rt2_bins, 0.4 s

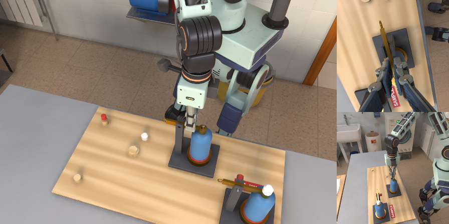R 431 185 1040, 0 0 -100, -90 -43 0, 6. Camera 820 450 1687, -46 -41 -79, -66 75 0

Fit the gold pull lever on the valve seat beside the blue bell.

0 128 128 128 129 129 128 218
